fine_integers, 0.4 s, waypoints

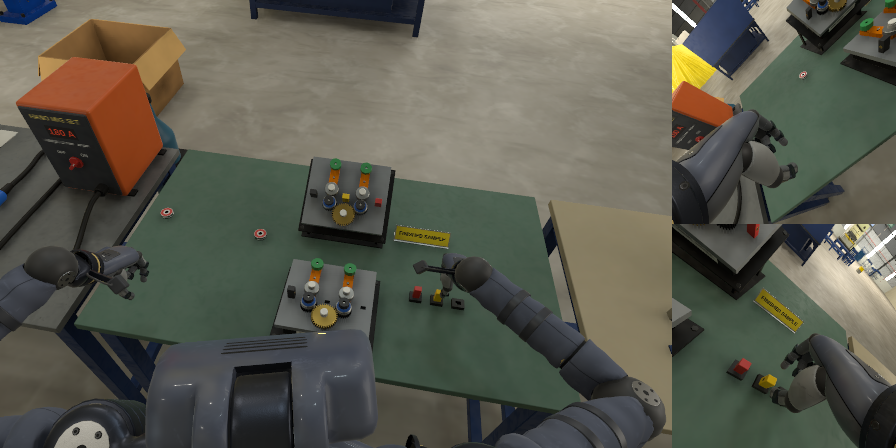R 581 -271 79, 0 0 -100, 100 -4 0, 19, tips 15 23 125, 15 71 125, 7 43 74, -10 40 66, -21 39 60. L 411 409 173, 1 0 -100, -98 17 -1, 17, tips 15 -25 125, 15 -69 126, 7 -43 74, -10 -40 66, -21 -39 59. Base. Camera -34 -47 938, 67 6 -74, 13 -99 4
58140,-27140,7922,22639,21754,42,1900,1488,2314,12463,1503,7089,12548,658,4339,7446,-976,4011,6573,-2143,3881,5963,41139,40913,17263,-20163,24011,-32,1675,1504,-2453,12463,1532,-6934,12562,661,-4323,7397,-977,-4013,6561,-2101,-3918,5919,0,0,0

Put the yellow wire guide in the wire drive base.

58230,-27121,4689,22642,21749,49,1906,1491,2262,12458,1491,7041,12541,649,4376,7380,-982,4006,6563,-2087,3894,5896,41140,40919,17258,-20161,24010,-29,1692,1518,-2442,12465,1590,-6942,12560,658,-4332,7417,-983,-3982,6555,-2094,-3985,5847,4,-1,-2
